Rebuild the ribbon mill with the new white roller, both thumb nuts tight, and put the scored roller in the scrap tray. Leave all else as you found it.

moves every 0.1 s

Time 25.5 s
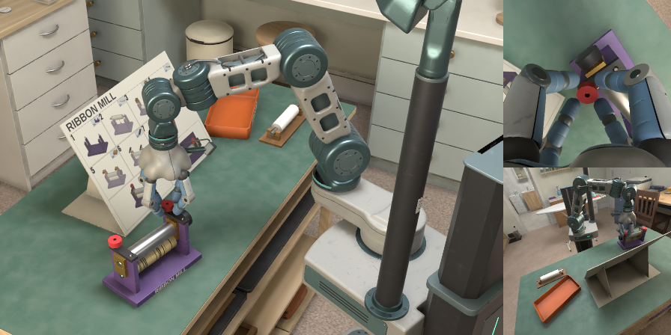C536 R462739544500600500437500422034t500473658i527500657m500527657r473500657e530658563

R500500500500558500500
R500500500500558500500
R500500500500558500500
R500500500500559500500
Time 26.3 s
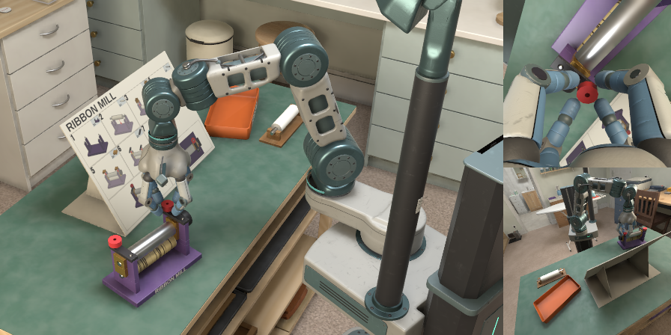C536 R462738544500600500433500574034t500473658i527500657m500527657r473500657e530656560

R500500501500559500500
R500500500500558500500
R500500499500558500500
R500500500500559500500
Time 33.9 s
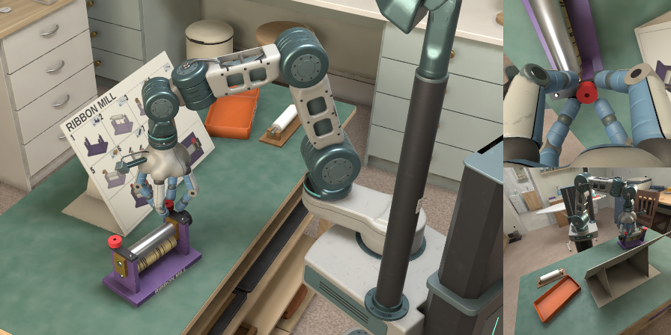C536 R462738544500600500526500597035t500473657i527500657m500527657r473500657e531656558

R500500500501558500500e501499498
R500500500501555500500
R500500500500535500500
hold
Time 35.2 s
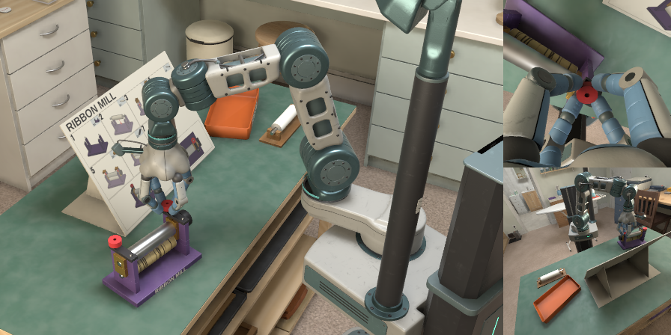C536 R462738544500600500575500567023t500479658i521500658m500521658r479500658e531655557

R500500500500474500500t500508495i485500493m500484492r515500493
R500500500500459500500t500511494i482500490m500481490r518500490
R500499500500448500500
R500499500500443500500i483500491r517500491
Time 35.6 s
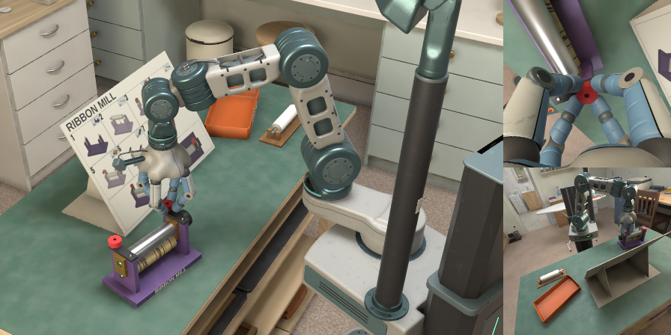C536 R462738544500600501520499598021t500480656i520500657m500520657r480500657e530656558

R500499500500442500500
R500499500499442500500
R500499500499441500500
R501499500500441500500
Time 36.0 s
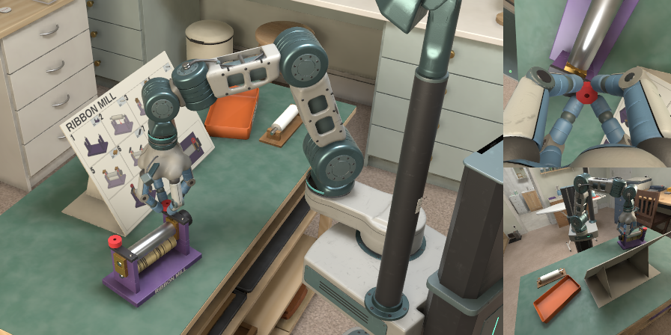C536 R462738544500600500439500579021t500480656i520500657m500520657r480500657e530656560

R501499500500442500500
R500499500500442500500
R500499500500442500500
R500499500500442500500
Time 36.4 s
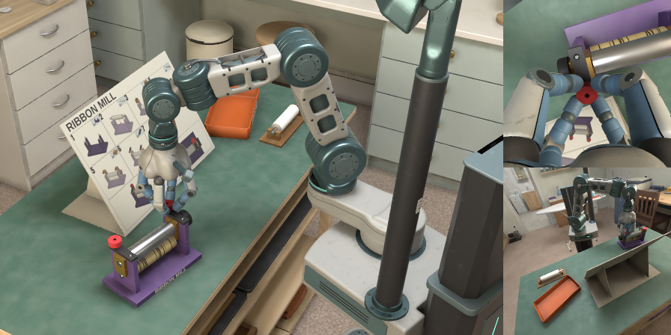C536 R462738544500600500400499506021t500480656i520500657m500520657r480500657e531657561

R500499500500442499500
R500499500500442499500
R500499500500441500500
R501499501500441500500
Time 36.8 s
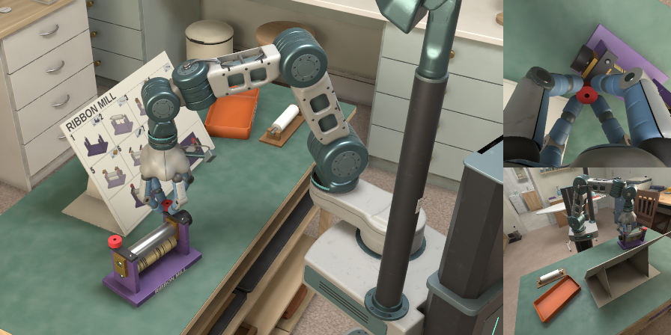C536 R462738544500600500431500428021t500480656i520500657m500520657r480500657e530658562

R500499500500442500500
R500499500500442500500
R500499500500442500500
R500499500500442500500
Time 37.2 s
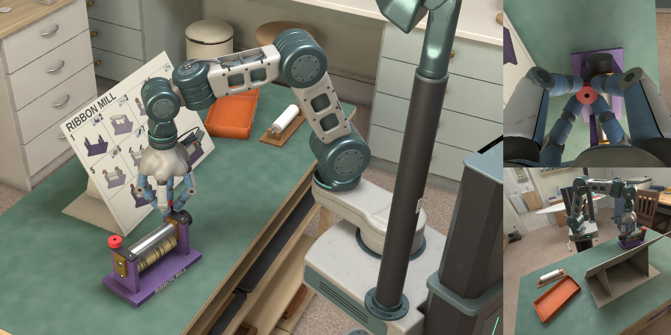C536 R462738544500600500509500400021t500480656i520500657m500520657r480500657e530659563

R500499500500442500500
R500499500500442501500
R500499500500442501500
R500499500500442500500
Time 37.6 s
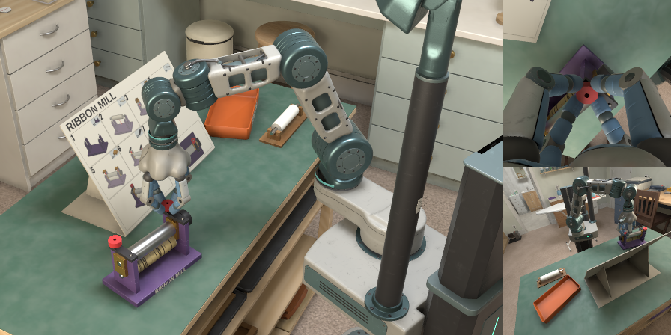C536 R462738544500600500581500442021t500480656i520500657m500520657r480500657e530659564

R500499500501445500500
R500499500500465500500
R500499500500487500500
hold
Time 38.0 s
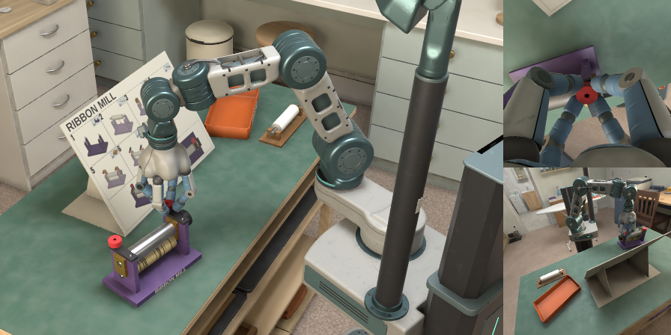C536 R462738544501600500598499480021t500480656i520500657m500520657r480500657e530660564

hold
R500499500500501501500t500507497i487500494m500487494r513500494
R500499500500504501500t500502499i496500498m500495498r505500498
R500499500500514500500t500499500i501500500m500501500r499500500
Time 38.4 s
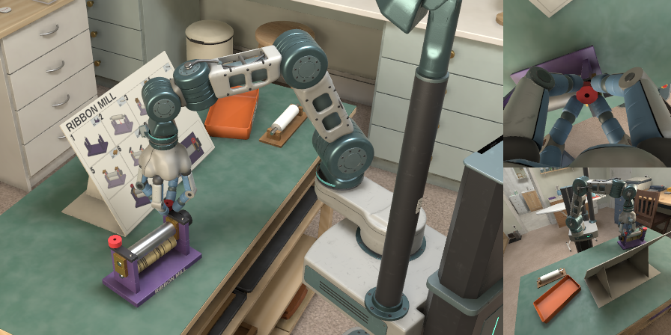C536 R462738544500600500597500475022t500479657i521500657m500520657r480500657e530659564

R500499500500527500500t500497500i503500500m500503500r497500500e500503502
R500499500500542500500t500496500i504500500m500504500r496500500
R501500501500553500500
R500501500500558500500t500499500
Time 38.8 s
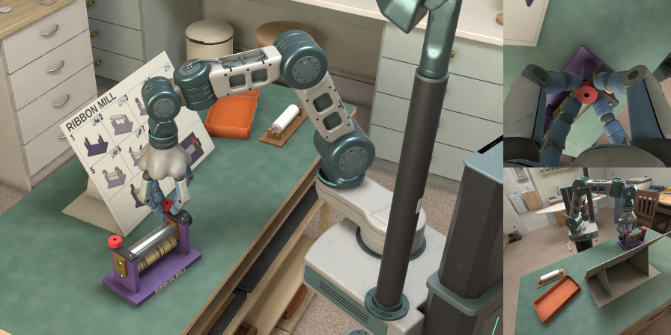C536 R462738544500600500562500422030t500475657i524500657m500524657r476500657e530660564

R500500500500559500500t500499500i502500500m500502500r498500500
R500499500500558500500m500502500
R500500500500558500500t500498501m500502500r498500500
R500501500500558500500i501500500
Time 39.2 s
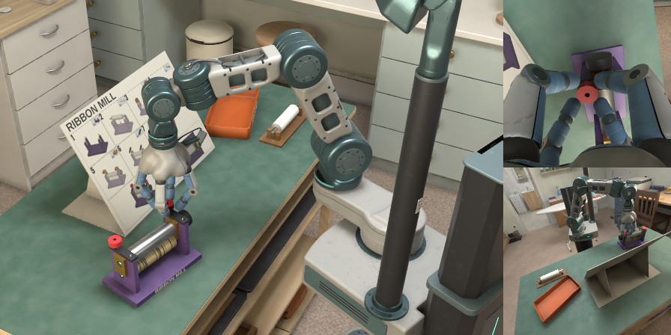C536 R462738544500600500481500402033t500474657i526500657m500526658r474500657e530659563

R501500500500559500500
R500500500500559500500
R500500500500558500500
R500500500499558500500
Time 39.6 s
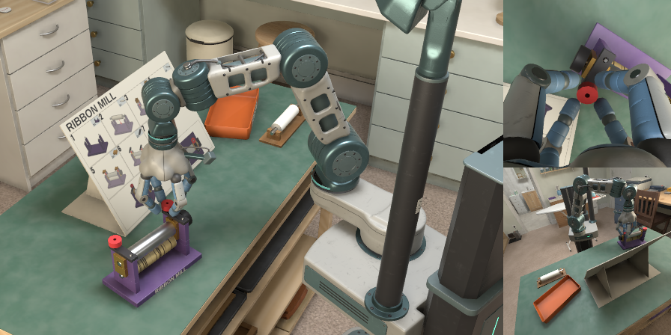C536 R462738544500600501413500451034t500473658i526500657m500527658r473500657e530658562

R500499500499559500500
R500499500500559500500
R500500500500558500500
R500500500500558500500
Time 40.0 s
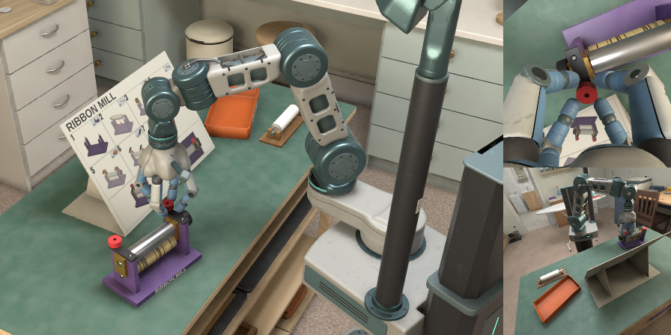C536 R462738544500600500406500534034t500473658i526500657m500527658r473500657e530657561

R500500501500559500500
R500500500500559500500
R500500500500558500500e501499499
R501500501500558500500
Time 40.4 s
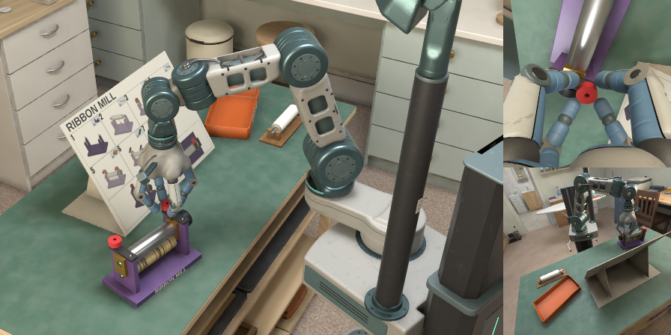C536 R462738544500600500465500594034t500473658i526500657m500527658r473500657e530656560

R501500500500558500500
R500500499500559500500
R500500500500559500500
R500500501500558500500
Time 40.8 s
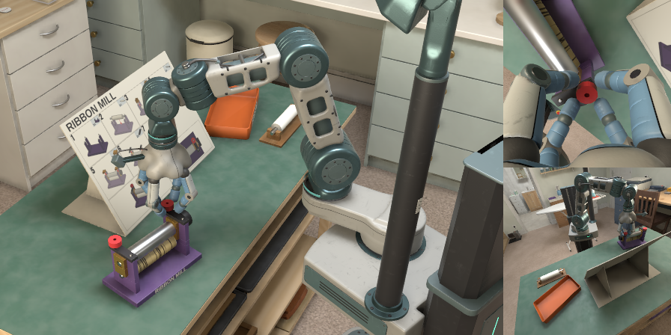C536 R462738544500600500549500587034t500473658i526500657m500527658r473500657e531656558

R500499500501554501500
R500500499501535500500
R500500500500513500500
hold
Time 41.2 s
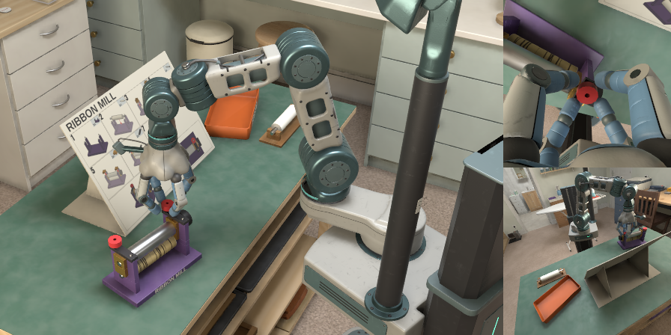C536 R462738544500600500580500560034t500473658i526500657m500527658r473500657e531655557

hold
Rt500506500i495500500m500495500r505500500
R500500500500498500500
Rt500506500m500495500
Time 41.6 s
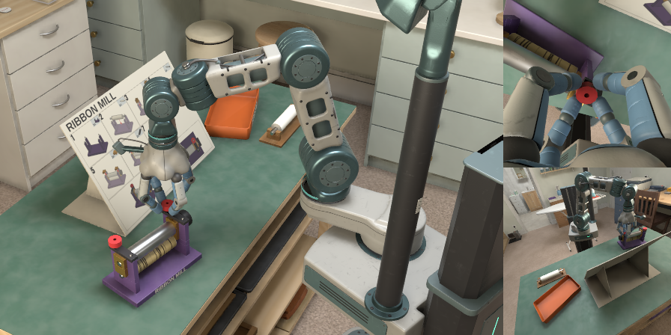C536 R462738544500600500579500561026t500478658i523500657m500523658r477500657e531655557

R500500500500496500500t500501500i495500500m500495500r505500500
R500500500500486500500i495500500m500499500r501500500
R500500500500474500500t500505498i496500498m500495498r505500498
R500500500500460500500t500510495i490500494m500488494r511500494
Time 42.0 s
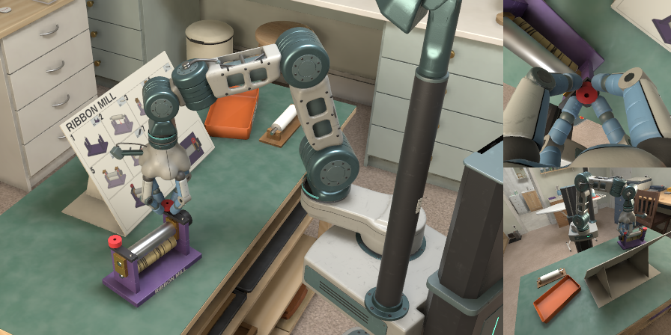C536 R462738544500600500560500580024t500479658i521500658m500522658r478500658e531655557

R501500500500448500500t500514494i483500491m500482491r518500491
R501499500500443500500t500513494i483500491m500481490r518500491e500503508
R501499500500442500500
R500499501500441500500r516500492
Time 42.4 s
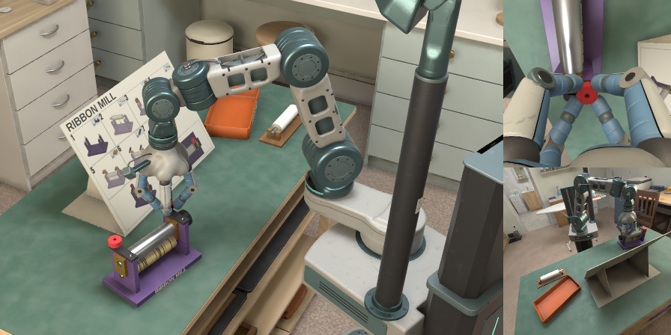C536 R462738544500600500481500598021t500480657i520500657m500520657r479500657e531656560

R500499501500441500500
R500499501500442500500
R500499500500442500500
R500499500500442499500
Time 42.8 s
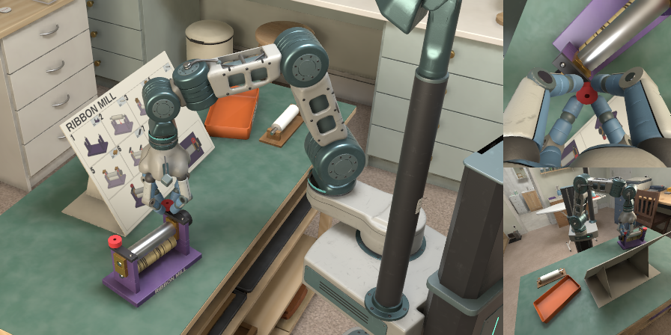C536 R462738544500600500413500549021t500480657i520500657m500520657r479500657e531657561

R500499501500442500500
R500499501500442500500
R500499501500442500500
R500499500500442500500
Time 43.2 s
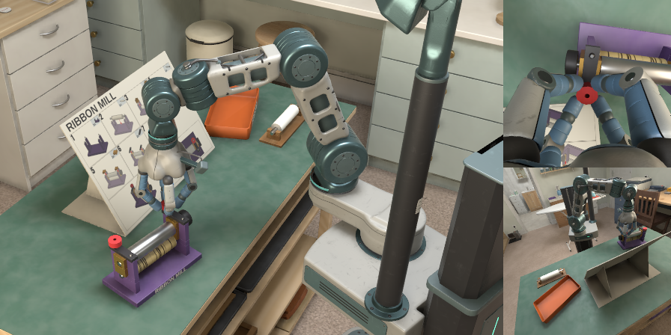C536 R462738544500600500406500466021t500480657i520500657m500520657r479500657e530658562

R500499500500442500500
R500499500500441500500
R500499500500441500500
R500499500500442500500
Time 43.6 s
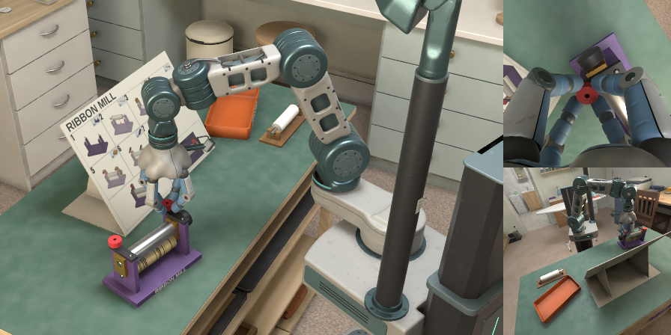C536 R462738544500600500464500407021t500480657i520500657m500520657r479500657e530658563

R500499500501442500500
R500499500500442500500
R500499500500442500500
R500499500500442500500
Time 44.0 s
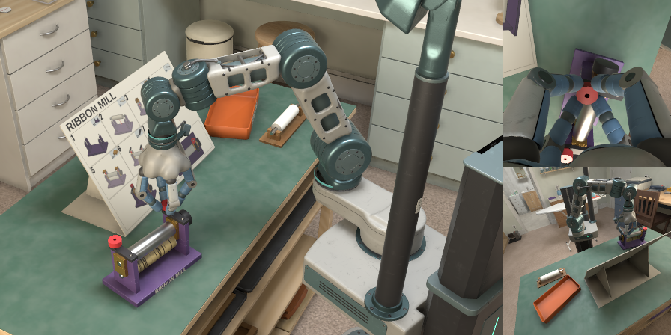C536 R462738544500600500547500412021t500480657i520500657m500520657r479500657e530659564

R500499500500442500500
R500499500500441500500
R500499500500445501500
R500499500500466501500
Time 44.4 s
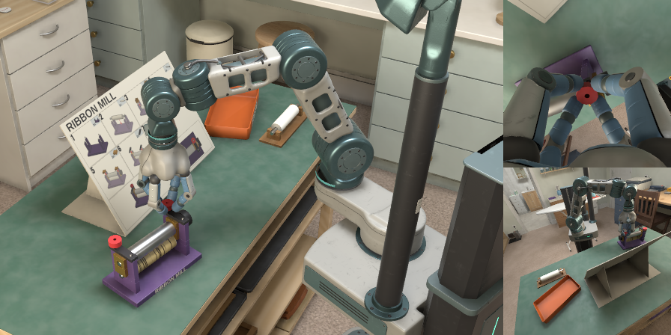C536 R462738544500600500596500472021t500480657i520500657m500521657r479500657e530660564

R500499500500487500500
hold
hold
R500499500500501500500t500509496i488500494m500486493r512500494
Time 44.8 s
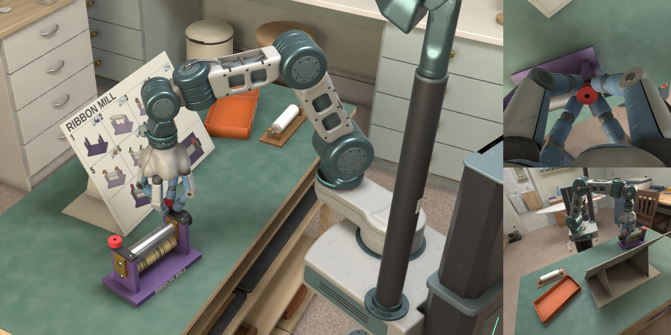C536 R462738544500600500597500477021t500480657i520500657m500521657r479500657e530660564

R500499500500504500500t500503499i496500498m500495498r504500498
R500499500500515500500t500499500i501500500m500501500r499500500
R500499500500527500500t500497500i503500500m500503500r497500500
R500500500500542500500t500495500i505500500m500505500r495500500
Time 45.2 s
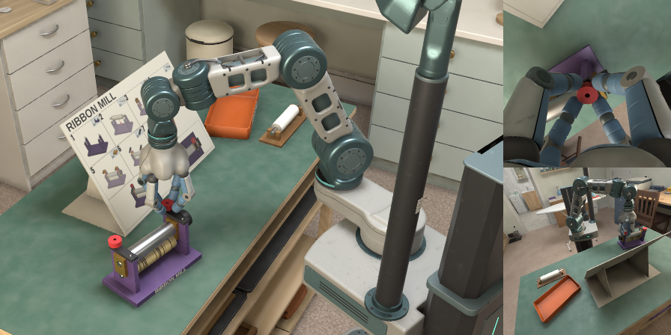C536 R462738544500600500587500450026t500478657i523500657m500523657r477500657e530659564

R501500500500553500500e501501501
R501500500500557500500t500497500i502500500r498500500
R500500501500558500500t500498500i501500500r499500500
R500500500500559500500i501500500
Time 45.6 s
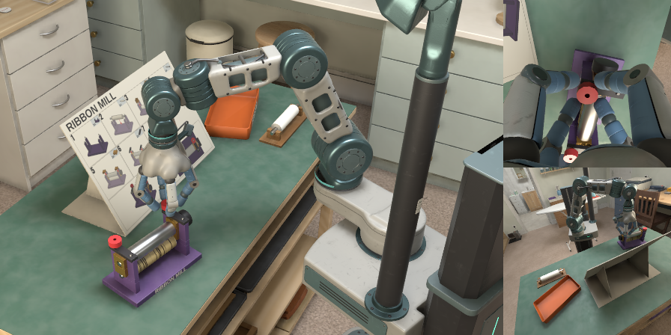C536 R462738544500600500521500402034t500474658i526500657m500527658r474500657e530659564

R500500499500559500500
R500500500500559500500
R500500500500558500500
R500500500500558500500
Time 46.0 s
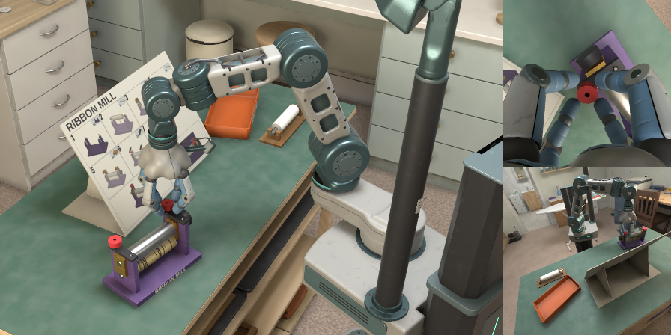C536 R462738544500600500439500421034t500473658i526500657m500527658r474500657e530658563

R501500500500558500500
R500500500500559500500
R500500500500559500500
R500500501500558500500
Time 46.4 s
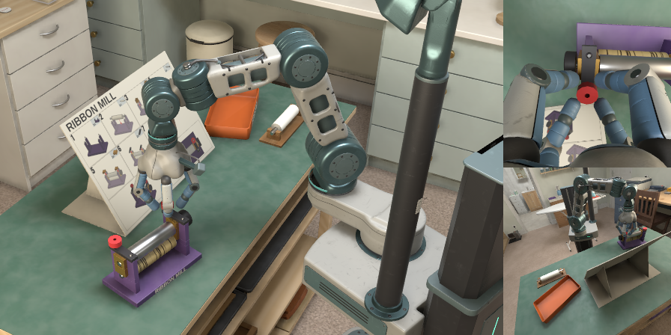C536 R462738544500600501400500495034t500473658i527500657m500527658r474500657e530657561

R500499500500558500500e500499501
R500499500500558501500
R500500500500559501500
R500500500499559500500
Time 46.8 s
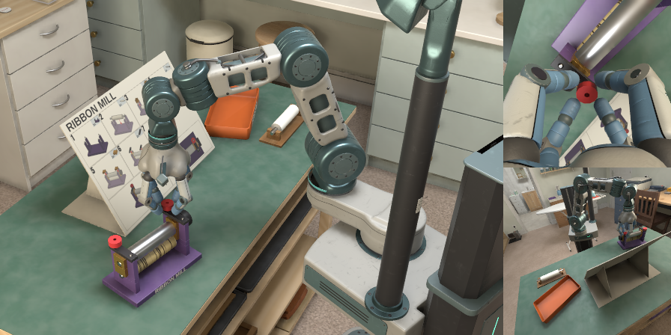C536 R462738544500600501432500573034t500473658i527500657m500527658r474500657e531657561

R500500500499558500500
R501500501500558500500
R501500500500559500500
R500500500500559500500
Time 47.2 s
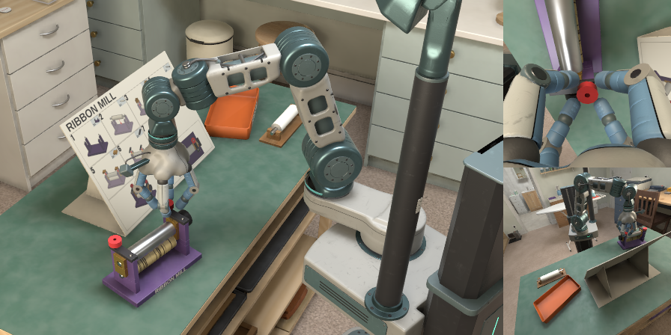C536 R462738544500600500511500599034t500473658i527500657m500527658r474500657e531656559

R500500500500558500500
R500500500500558500500
R500499500501555500500
R500500500501535500500
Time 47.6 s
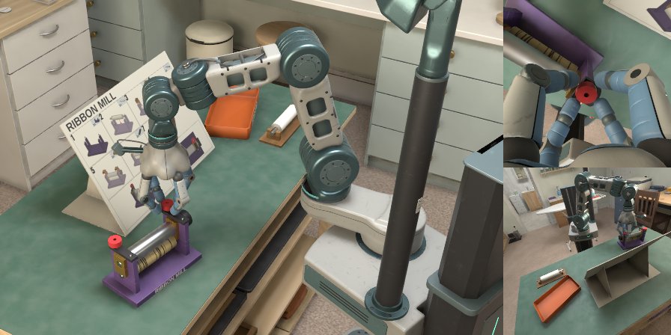C536 R462738544500600500579500561034t500473658i527500657m500527658r474500657e531655557

hold
hold
hold
Rt500505500i495500501m500495500r504500501
R500499500500499500500i491500501
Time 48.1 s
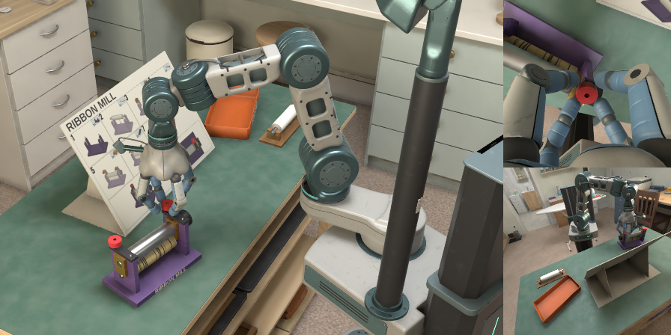C536 R462738544500600501582499558033t500474658i526500657m500526658r474500657e531655556

R500499500500498500500t500505500i496500500m500495500r505500500
R500500500500496500500t500505500i495500500m500495500r506500500
R501500500500486500500t500503498i495500497m500496498r504500498
R501500500500474500500t500506496i487500494m500490495r510500495
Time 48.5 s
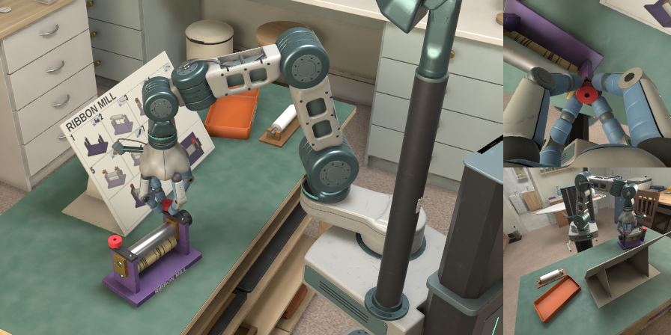C536 R462738544500600501576499565025t500478658i522500658m500522658r478500658e531655557

R500500500499459500500t500509495i483500492m500486493r515500493e500503508
R500500500499448500500t500510495i482500491m500485492r516500492
R501499500500443500500t500511495i481500490m500483491r517500491
R501499500500442500500i481500490r518500491
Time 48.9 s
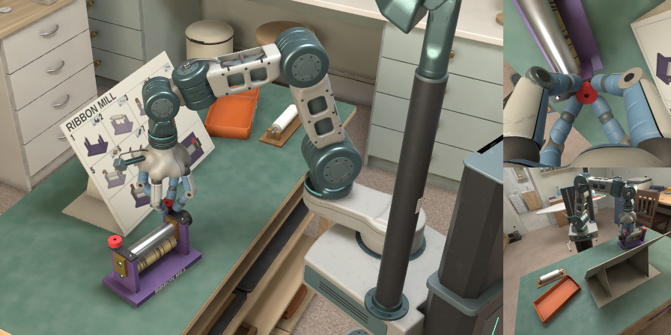C536 R462738544500600500516500599023t500479657i520500658m500520657r479500657e531656559

R501499500500442500500
R501499500500442500500
R501499500500442500500
R501499500500441499500
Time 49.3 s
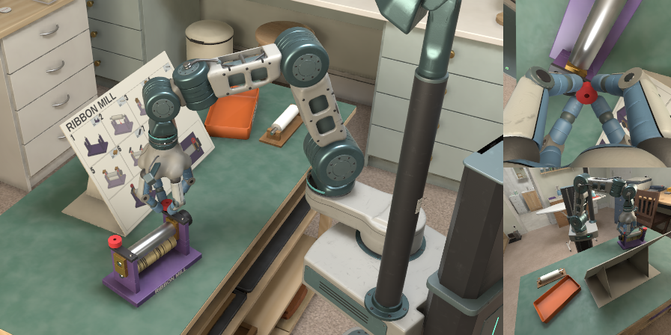C536 R462738544499600500436499576022t500479657i520500657m500520657r479500657e531657561

R500499500500441499500
R500499500500442500500
R501499501500442500500
R501499501500442500500
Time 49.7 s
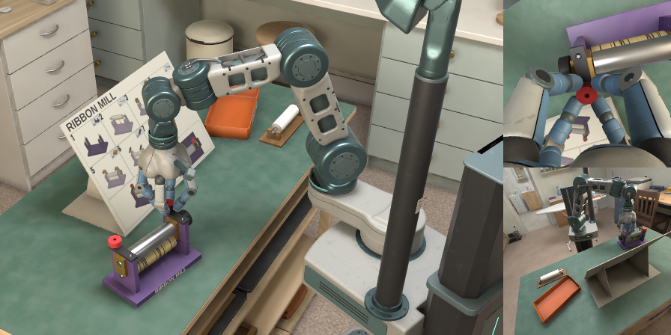C536 R462738544500600500400500500022t500479657i520500657m500521657r479500657e531657562

R500499500500442500500
R500499501500442500500
R500499500501442500500
R500499500501442500500
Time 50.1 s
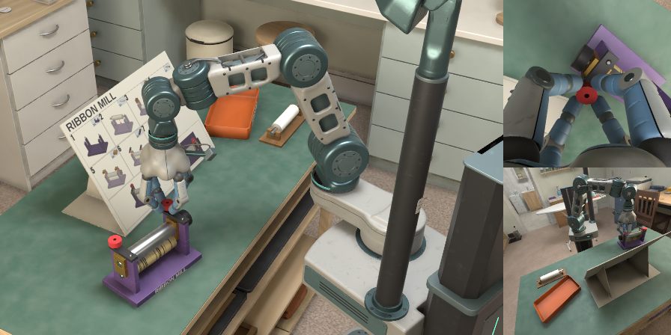C536 R462738544500600500434500425022t500479657i520500657m500520657r479500657e531658563

R500499501500442500500
R500499501500442500500
R500499500500442500500
R500499500500442500500
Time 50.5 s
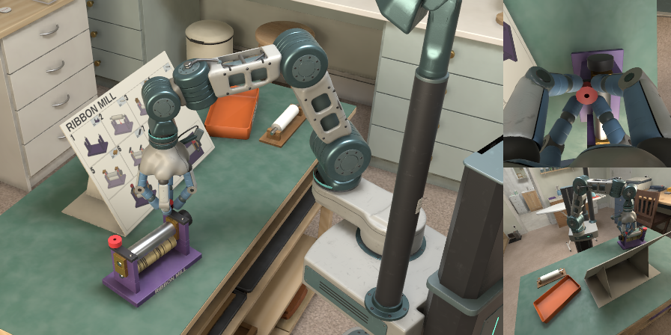C536 R462738544500600500514500401022t500479657i520500657m500520657r479500657e530659563

R500498500500441500500
R500498500501441500500
R500498500500442500500
R500499500500446500500
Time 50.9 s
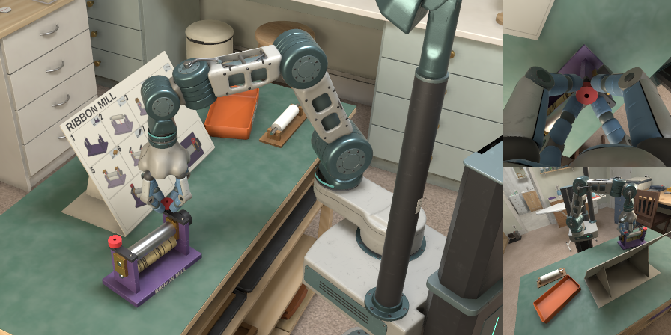C536 R462737544500600500584500446022t500479657i520500657m500520657r479500657e530659564

R500499500500466500500
R500499500500487500500
hold
Rt500507497i486499494m501489495r513499494
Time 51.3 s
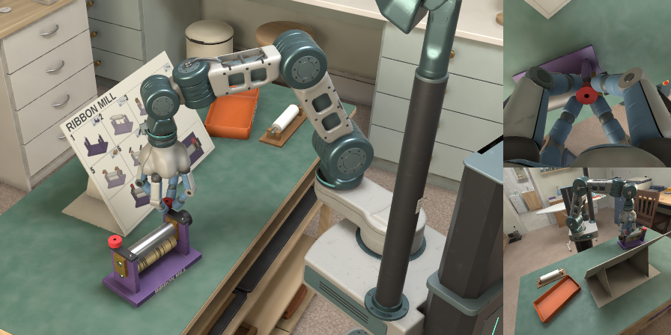C536 R462737544500600500597500474022t500479657i520500657m500520657r479500657e530660564

R501498500500502501500i486499494m501489495
R501489501500511501500m501489495r513499494
R502480503500522500500i486499493m501488494r513499494
R506484510500537500500t500508497i485499493m501487494r514499494
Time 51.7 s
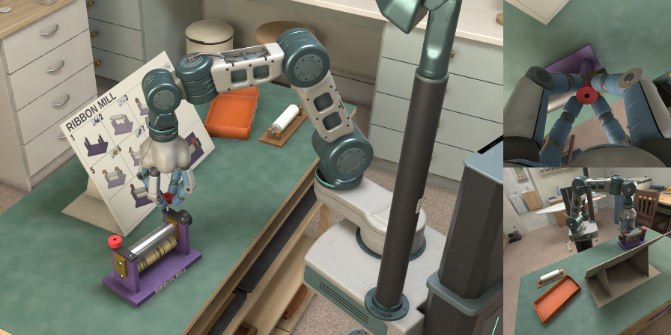C536 R463732545500600500591500459023t500479657i520500658m500521657r479500657e532659564

R511495518500549500500t500509496i483499491m501486493r515499492e512497510
R513507521500554500500t500510495i481499490m501484492r517499491
R512515519500555500500t500511495i480499490m501483492r518499491
R510519516500555499500i481499490m501483491r518499491
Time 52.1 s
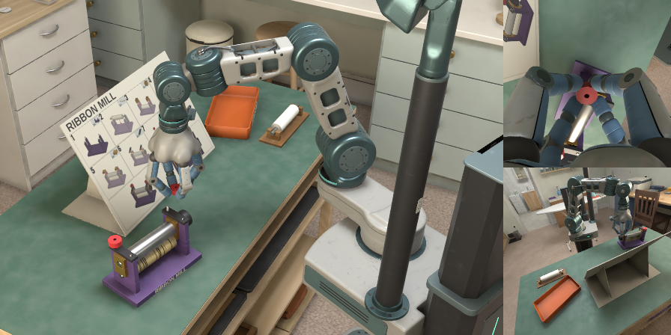C536 R467734552499600500538501408022t500479657i520500657m500521657r479500657e537657568

R510519516499556499500i481499490m501483491r518499491
R510519516499556500500i481499490m501483491r518499491
R509519515500555500500i481499490m501483492r518499491
R509519515500555500500i481499490m501483492r518499491
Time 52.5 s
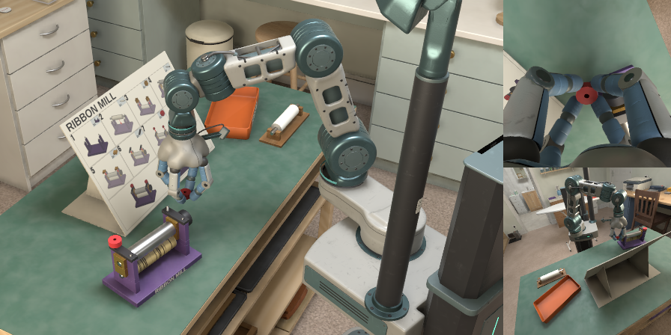C536 R471742559500600500458500409022t500479657i520500657m500520657r479500657e539656571

R509519515500556500500i481499490m501483492r518499491
R509520514500556500500i481499490m501483492r518499491
R508522513500555500500i481499490m501483491r518499491
R507525512500555500500i481499490m501483491r518499491
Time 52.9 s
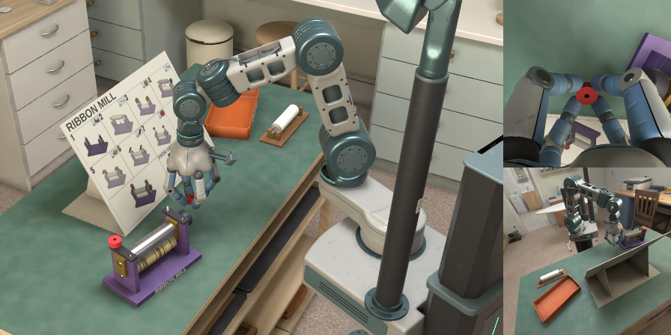C536 R475751565500600500405500469022t500479657i520500657m500521657r479500657e540656572

R506526511500555500500i481499490m501483491r518499491
R505528507500553500500i481499490m501483492r518499491e492505503
R504529505500547500500i481499490m501483492r518499491
R502523503500530500500i481499490m501483492r518499491
